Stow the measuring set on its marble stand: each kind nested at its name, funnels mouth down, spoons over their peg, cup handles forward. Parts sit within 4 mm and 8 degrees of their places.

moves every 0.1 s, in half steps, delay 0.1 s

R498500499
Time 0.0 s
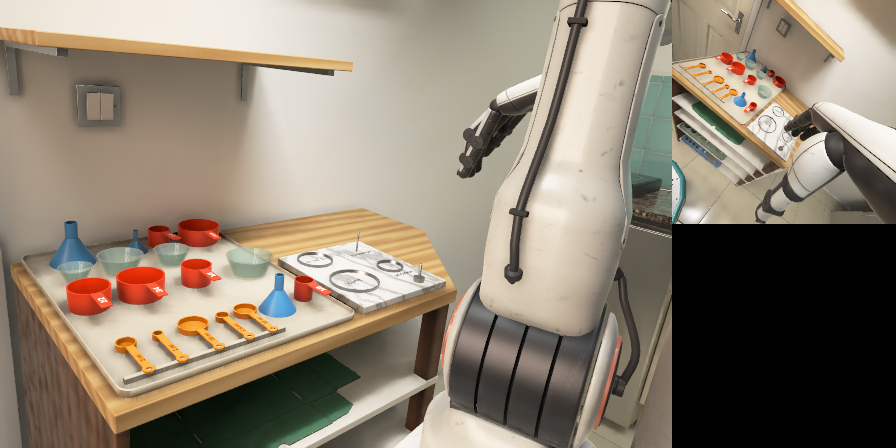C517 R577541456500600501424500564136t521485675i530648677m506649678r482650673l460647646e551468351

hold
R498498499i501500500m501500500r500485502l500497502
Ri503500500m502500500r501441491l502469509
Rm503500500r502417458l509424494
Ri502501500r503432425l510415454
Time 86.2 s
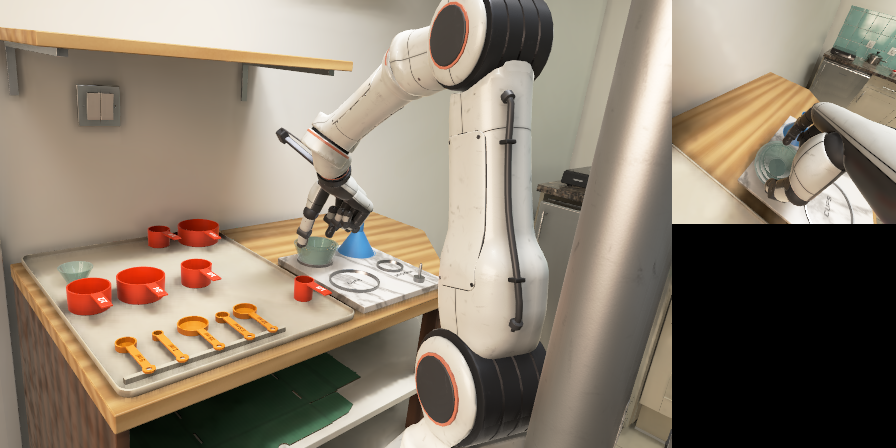C517 R500594520472594521559500580049t521518677i521613678m509562594r486559584l469557576e540494390

Rm500500508r500497505l500500504
Rm500500508r500498505l500500504
Rr500500503
Rm500500503r500500503l501500502
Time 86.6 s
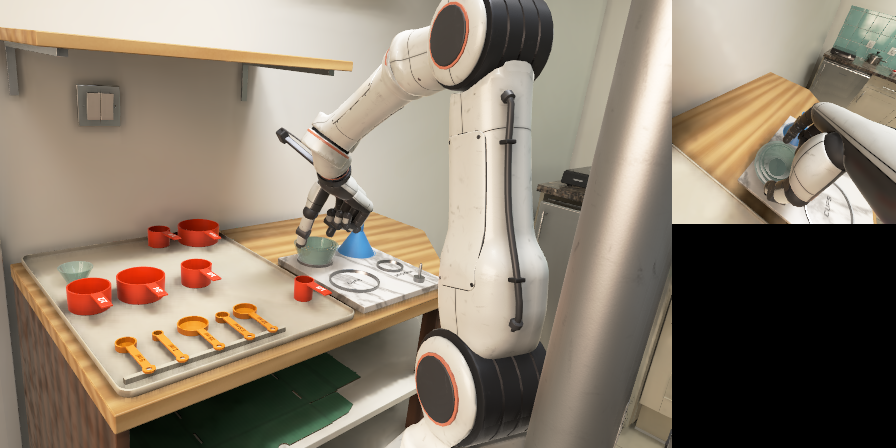C517 R500594520472594521559500580053t521515677i522617678m509562602r486556589l469557580e540494390

Rr500500503l501500502
R501496498
R501494498r500501502l500499501
R500490500l500499501
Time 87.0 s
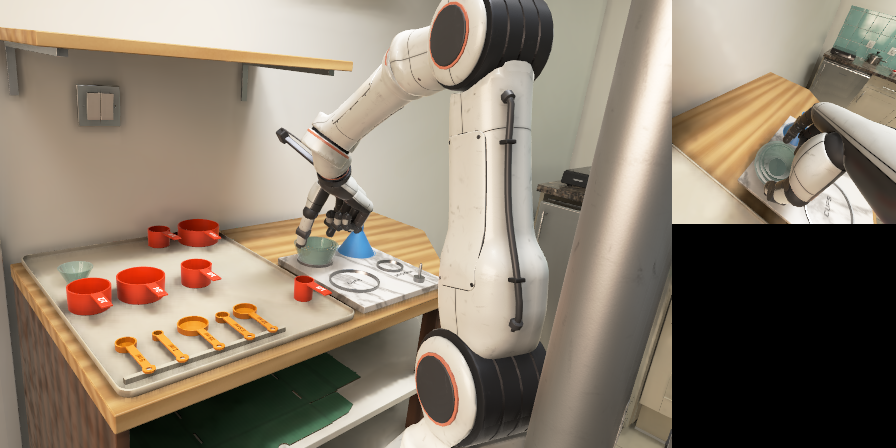C517 R500594520472594521559500580053t521515677i522617678m509562605r486556593l469557583e540494390

R500488500l501499501
R497482498l501499501
R490478494500498500500
R470480487498492499500
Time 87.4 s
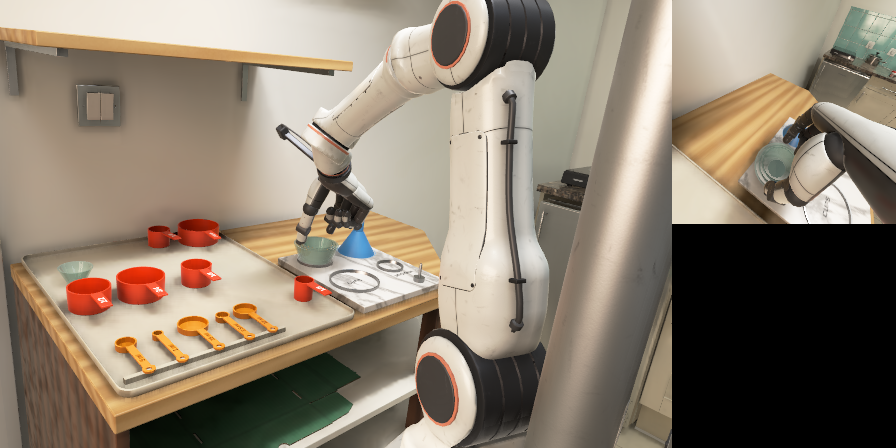C517 R500592520472594521559500580053t521515677i522617678m509562605r486557594l470556584e540494389

R444490477498486499500
R415496466498482496500
R397498458498478496500
R383500454498472496500
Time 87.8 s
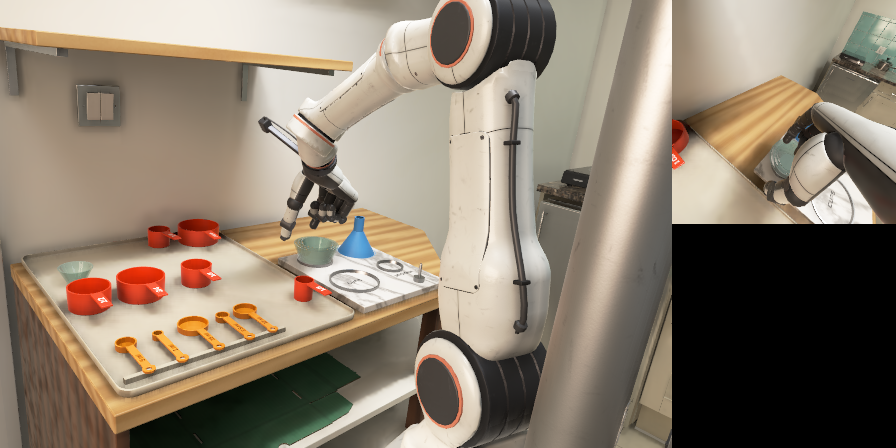C517 R488589515472594518552500585053t521515677i522617678m509562605r486557594l470555584e539494388

R380498452498470496500
R378498451498472496500
R380498452498472496500
R380500452498472499500
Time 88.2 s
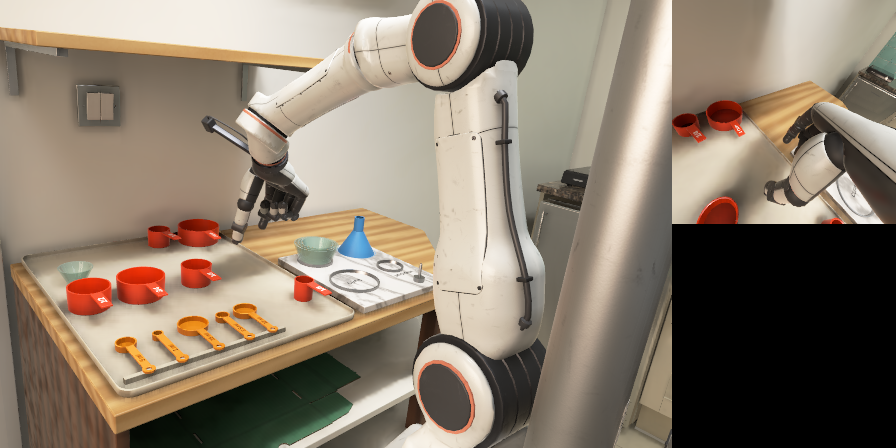C517 R462589505473596511534499594053t521515677i522617678m509562605r486557594l470555584e534495389

R376498450498470499500
R381498451499472497500
R380498452499472497500
R378498451499472497500
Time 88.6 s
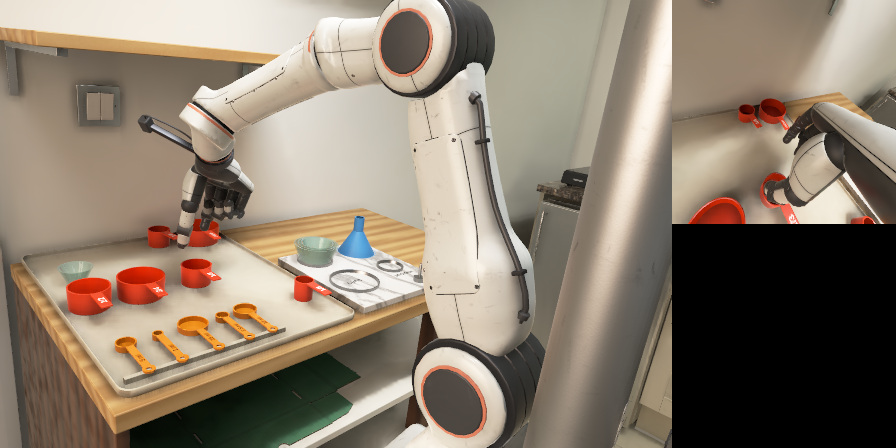C517 R436589494475597505514499599053t522515677i522617678m509562605r486557594l470555584e525497391

R378498451499472497500
R380500452499472497500
R383504454499472497500
R396512460500474500500
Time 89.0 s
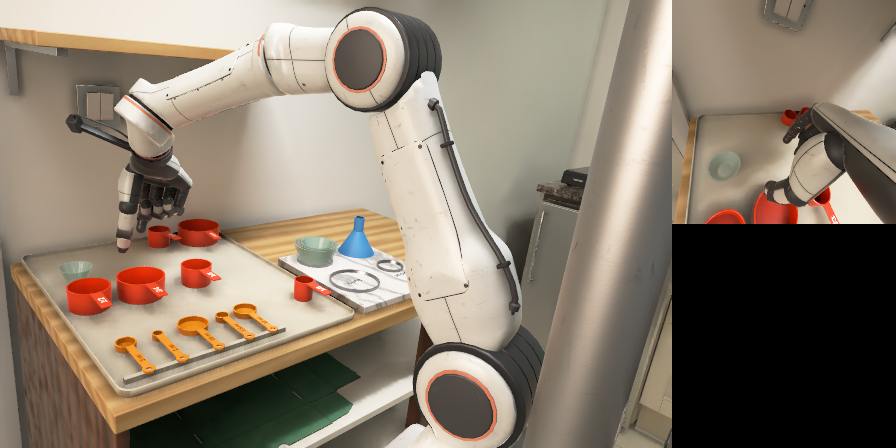C517 R409589484479598499493499600053t522515677i522617678m509562605r486557594l470555584e513503394

R414526465500480500500
R446530478501486503500
R472522488501492503500
R490510497
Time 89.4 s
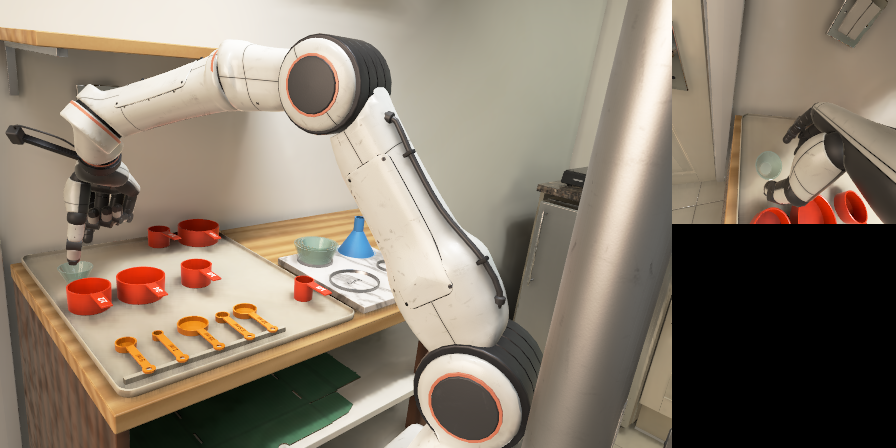C517 R390594476482598496478500598053t522515677i522617678m509562605r486557594l470555584e502509397

hold
hold
hold
hold
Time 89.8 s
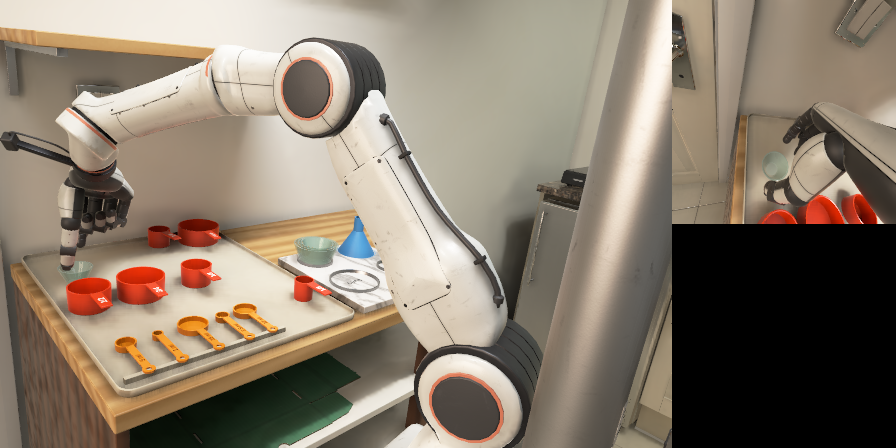C517 R389596475481598496477499597053t522515677i522617678m509562605r486557594l470555584e501510397

hold
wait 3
R503498502
hold
hold
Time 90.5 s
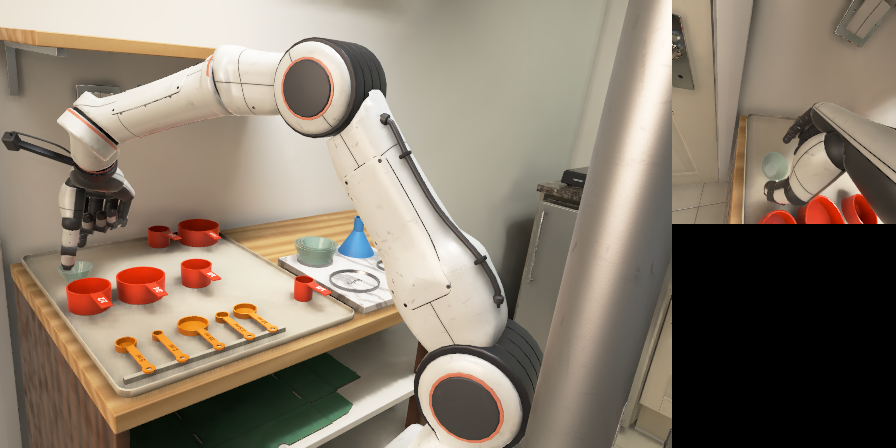C517 R389596476481598496477499597053t522515677i522617678m509562605r486557594l470555584e501510397

hold
R503500499t500502500i500499500
R503504499t500505500i500495500m500500498r500500497l500500498
R503512499t500502500i500498500m500500501r500500499l501500500
R501522498t500503500i500498500m500500501
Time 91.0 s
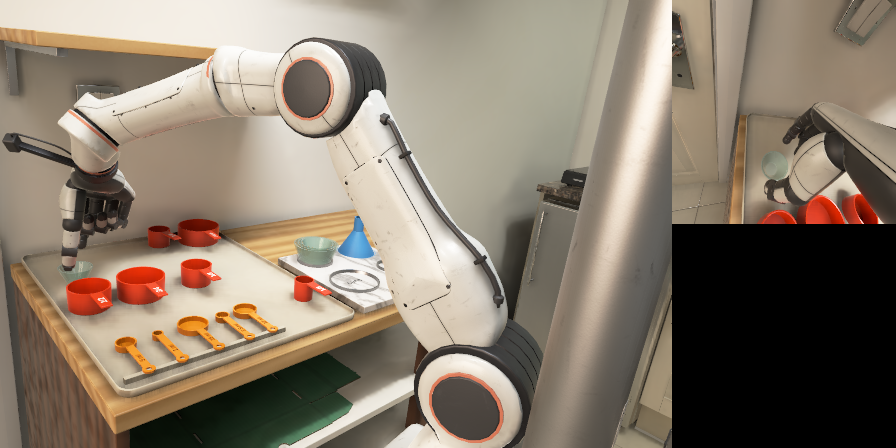C517 R389597476481598496477499597049t522518677i522614678m509562604r486557592l470555583e501510397

R501526498t500501500r500500502l500500501
R503524499r500500501
R503514499
R503506499
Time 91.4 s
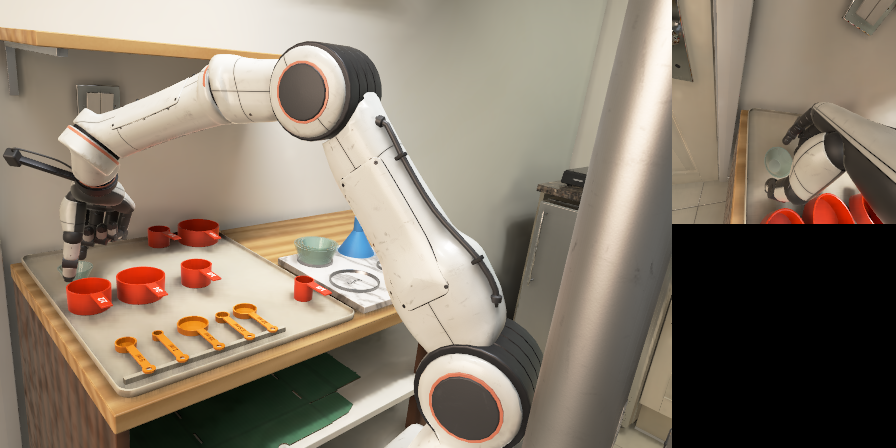C517 R389603476481598496477499597048t522519677i522614678m509562605r486557594l469555584e500511398

R503500499499500502500
hold
hold
hold
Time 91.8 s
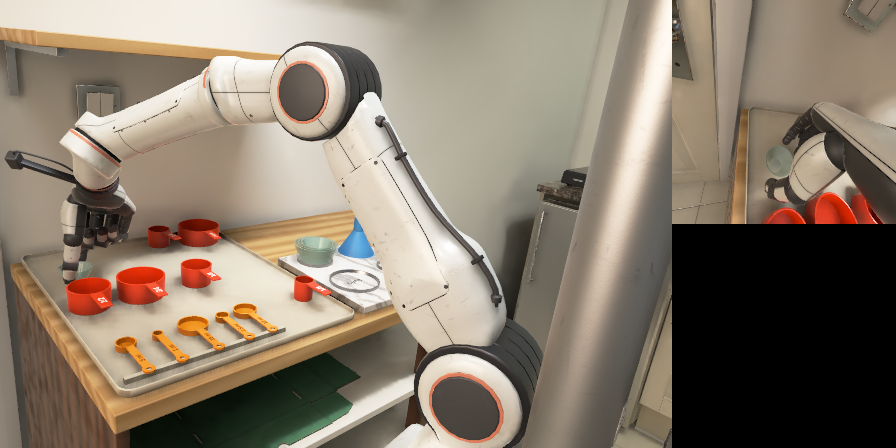C517 R389603475480598496477500597048t522519677i522614678m509562605r486557594l469555584e500511398

Rt500505500i500495500
hold
Rt500505500i500495500
Rt500504500i500495500
Rt500504500i500495500
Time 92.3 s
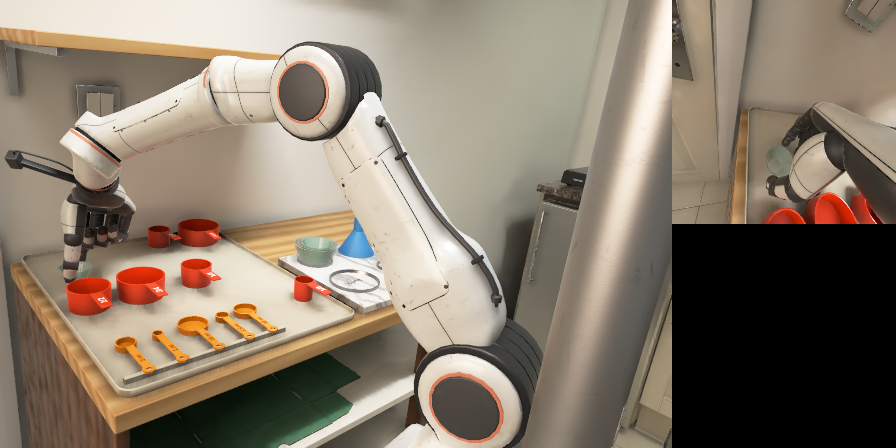C517 R389603475480598496477500597040t522524677i522608678m509562605r486557594l469555584e500511398

Rt500504500i500495500
Rt499500500i500495500
Rt500503499i500497499m500500499r500500499
Rt500505499i500496499m500500495r500500496l501501497
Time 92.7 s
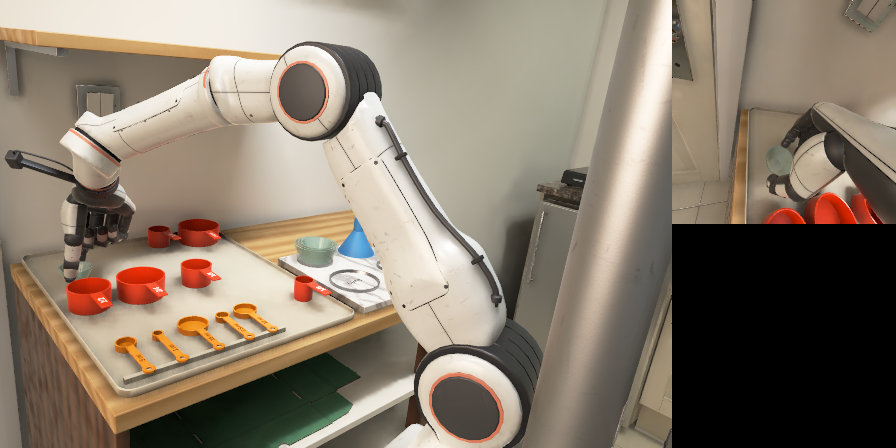C517 R389603476480598496477500597036t521525677i522604678m509562605r486557594l469555584e500511398

Rt501506499l501501496
Rt501506500i500495500m500500495r500500496
Rm500500496r500500496l500501497
Rm500500496r500500496l500501497
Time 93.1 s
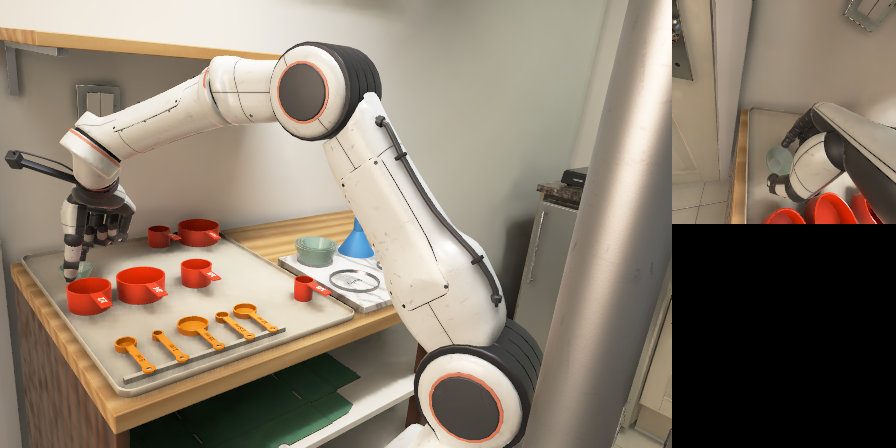C517 R389603475480598496477500597035t522527677i521604678m509562599r486557589l470557580e500511398

Rm500500496r500501496l500501497
hold
R502492501
R503482499t500505499m500501499r499502498l501500499
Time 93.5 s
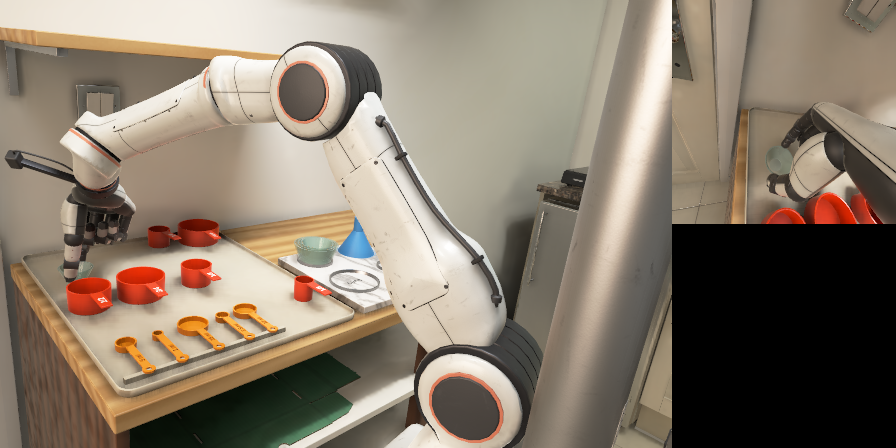C517 R389603475480598496477500597035t522527677i521604678m509562595r486558585l469558577e500511398

R511464504
R525442508500502500500
R549442519500508500500
R575458530500512500500
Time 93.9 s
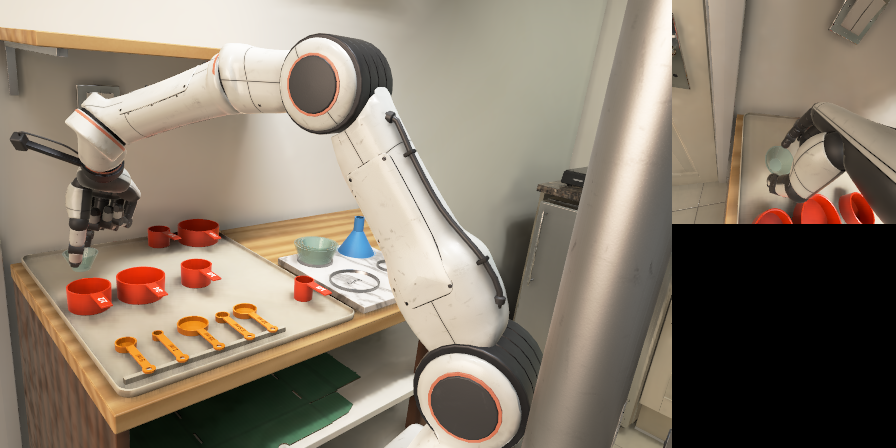C517 R394593478480598497480499598036t522527676i521604678m509563594r486559584l470558576e505507396

R596482538500516500500
R611492544498518499500
R620498548498518499500
R620498548498518499500
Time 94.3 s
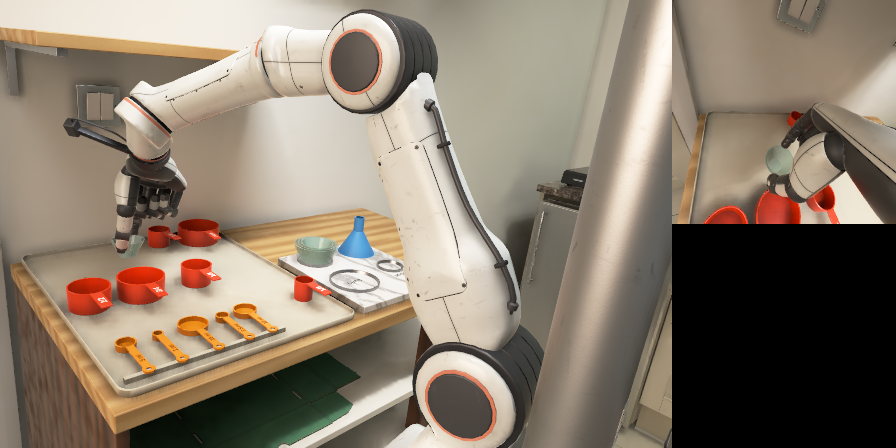C517 R413590486479598498490500600036t522527676i521604678m509563594r486559584l470558576e514503395

R619494547499520497500
R620490548499520497500
R622486549501520498500
R619484549501520498500
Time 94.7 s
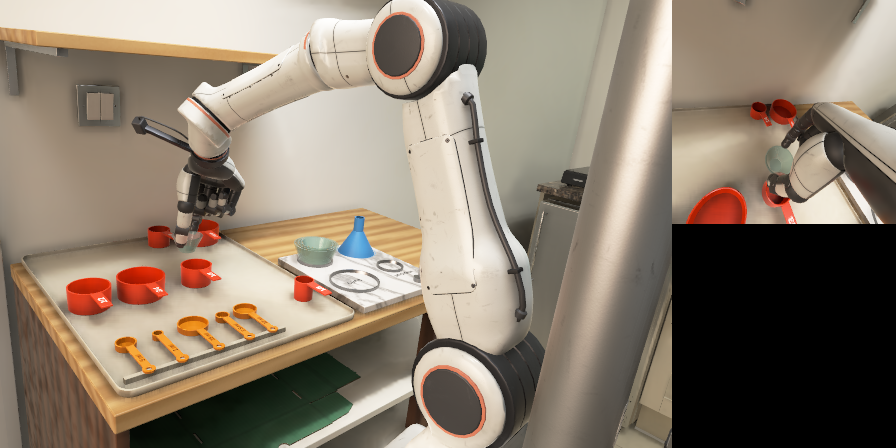C517 R439589496479598501504500600036t521527676i521604678m509563594r486559584l470558576e525498393

R618484548499520497500
R620488548499520497500
R622494549499520497500
R620496548501518498500
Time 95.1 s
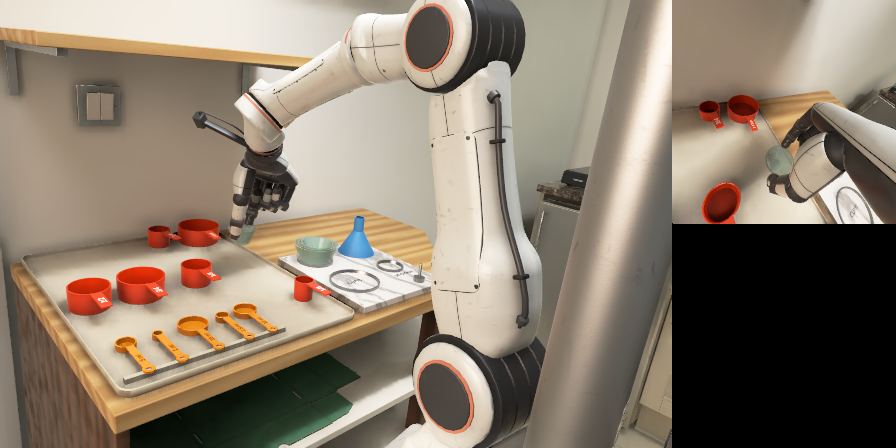C517 R465587507479598503519501598036t521527676i521604678m509563594r486559584l470558576e533495390

R617498546501518498500
R613498545501520498500
R603498542500518496500
R581498531500514496500
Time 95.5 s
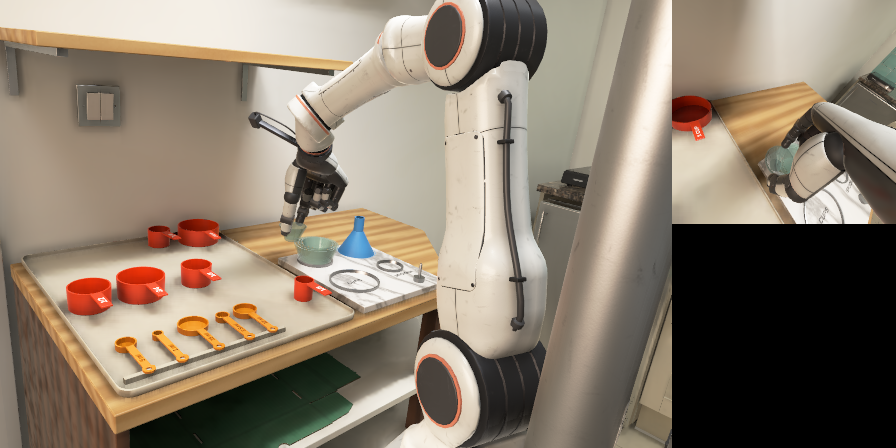C517 R490586517479598506532501595036t521527676i521604678m509563594r486559584l470558576e539495390

R555498521501510498500
R530498513
R511500504501502498500
hold
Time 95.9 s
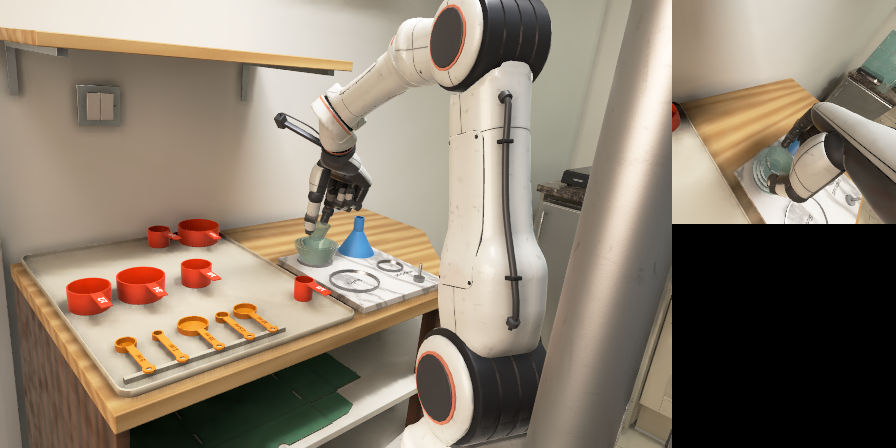C517 R500586521480598507537501593036t521527676i521604678m509563594r486559584l470558576e540495391

hold
R498496499501500498500
hold
R501498498
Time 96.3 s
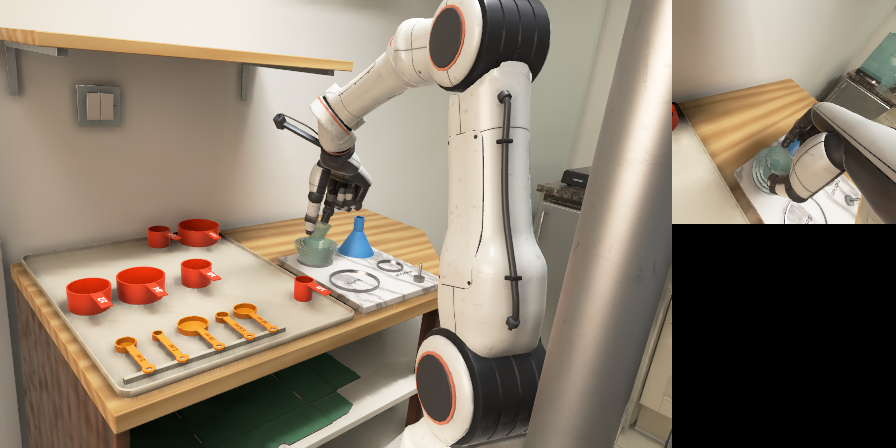C517 R500586521481598507537500593036t521527676i521604678m509563594r486559584l470558576e540495392

hold
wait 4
R499498497
hold
hold
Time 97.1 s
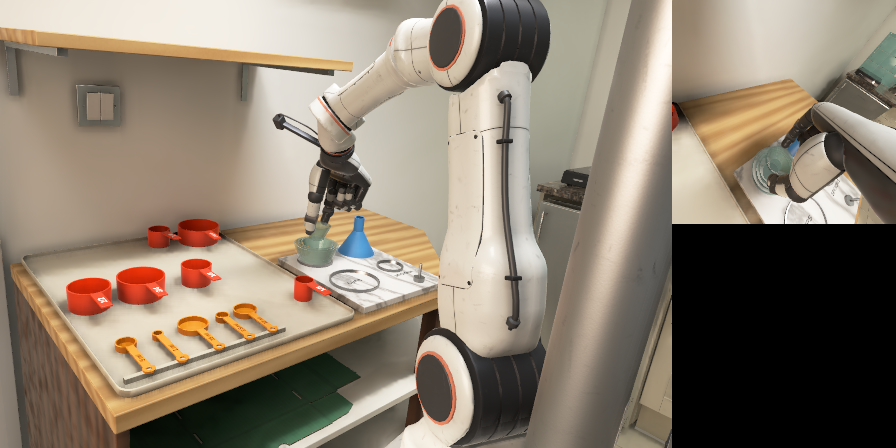C517 R500587521481598507538500593036t521527676i521604678m509563594r486559584l470558576e540495392

hold
R502502497
R501504494
R501512494502500501500
R501520494
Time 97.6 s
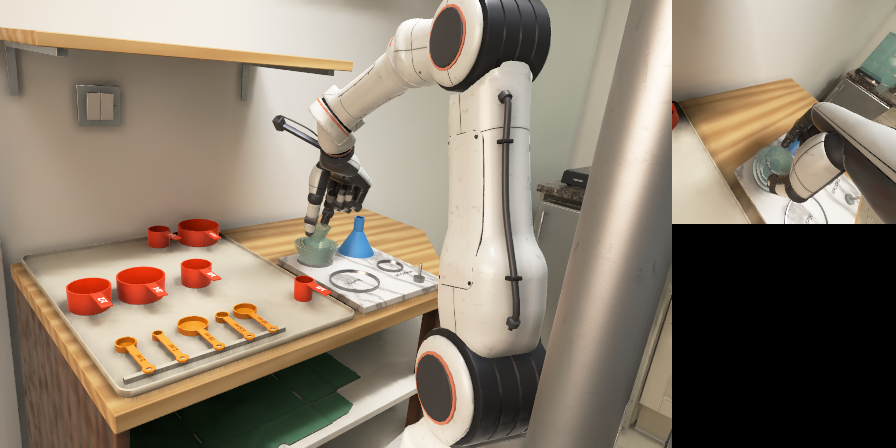C517 R500587521481598507538500593036t521527676i521604678m509563594r486559583l470558576e540495391

R501526494
R501524498
R501518498
R501508498
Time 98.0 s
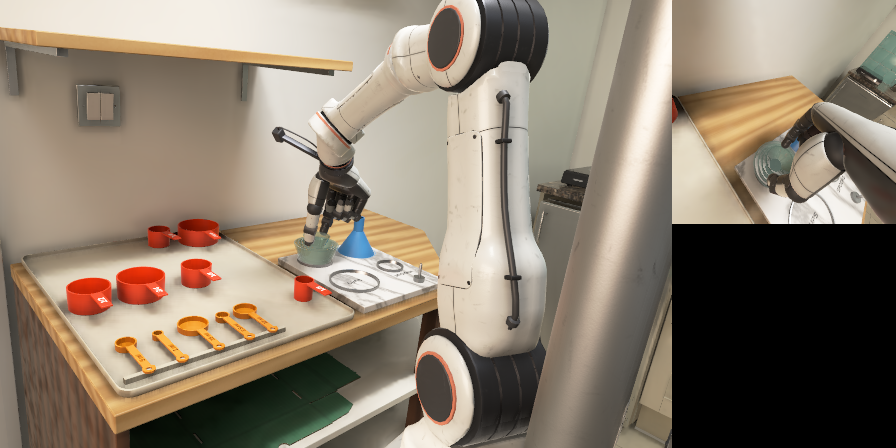C517 R500593520481598508537500593036t521527676i521604678m509563594r486559584l470558576e540495392

hold
hold
Rt499502500i500497500
Rt500501500i500499500l500500501
Rt500499500i500501500l500500501
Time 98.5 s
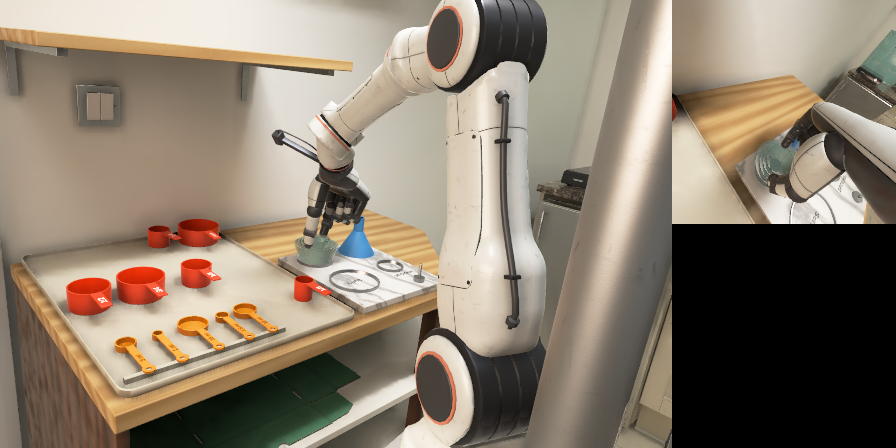C517 R500594520481598508538500593036t521526677i521605679m509563594r486559584l469558576e540495392

Rt500498500i500502500l501500500
Rt500498500i500502500l501500499
Rt500496500i500505500m500500502r500499502l501499501
Rt500491500i500509500m500499506l500499502
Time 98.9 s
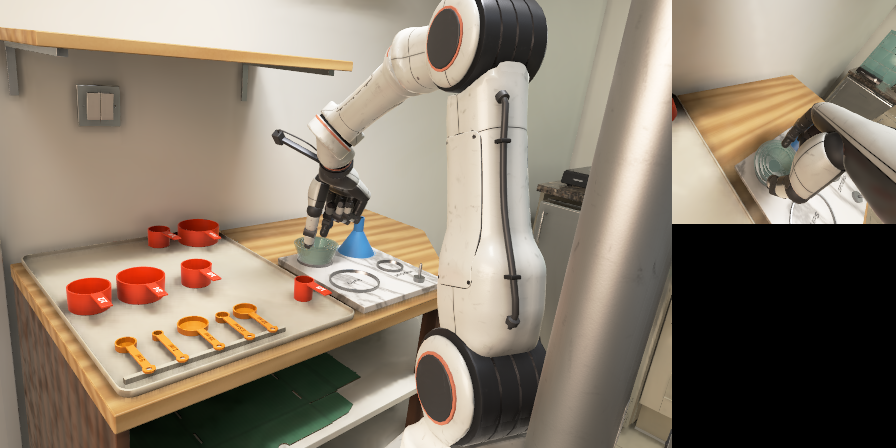C517 R500594520481598508538500593039t521524677i521607679m509563594r485559583l469558576e540495392

Rt500487500i500513500m500499508r500500503
Rt500484500i500516500m500499507r500500503l500500502
Rt500483500i500516499m500500505l501500502
Rt500490500r500500503l501500502
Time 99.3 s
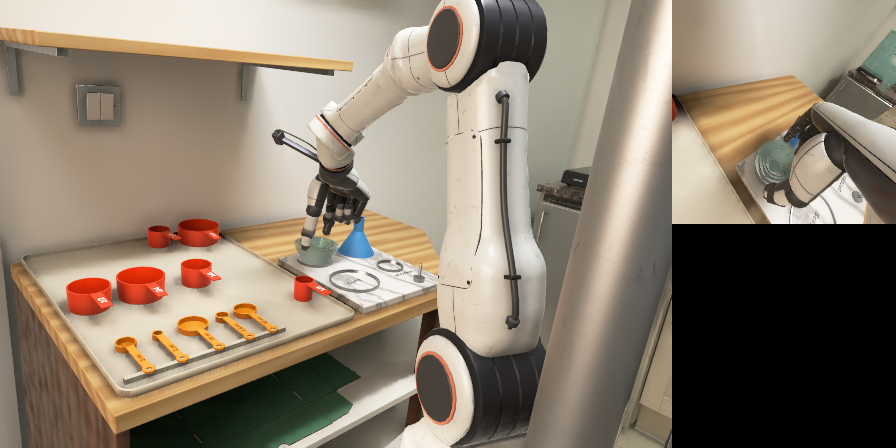C517 R500594520481598508538500593063t521508677i521624679m509562603r486558587l469557579e540495392

Rr500500503l501500502
Rm500500501r500500503l500500502
Rr500500503l500500502
Rl500500502
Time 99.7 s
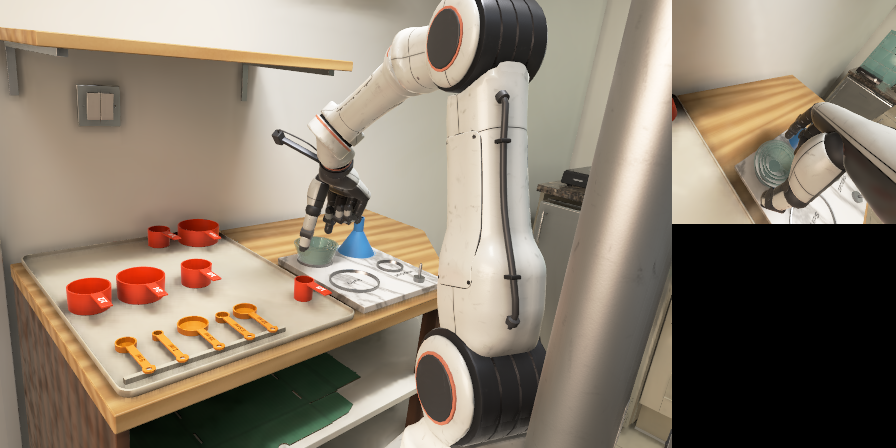C517 R500594520481598508538500593074t521501677i521632678m509562605r486558591l469557582e540495392

R501496498r500499502
Rl501499501
R501494498t501500500r500499501l501499501
R501492498l501499501
R500486500
